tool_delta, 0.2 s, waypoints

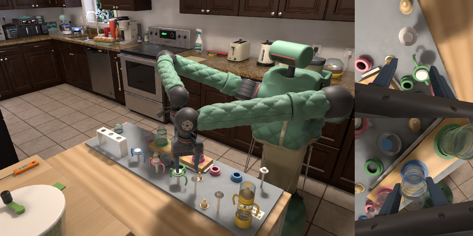R 0 609 1002, 0 100 0, -35 0 94, 48. L 28 608 780, -1 100 0, -98 0 -18, 62. Base. Camera 721, -1 45 89, 100 1 0

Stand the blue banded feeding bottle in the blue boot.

R500500509499501499492 L500499500500499500500 B499500500
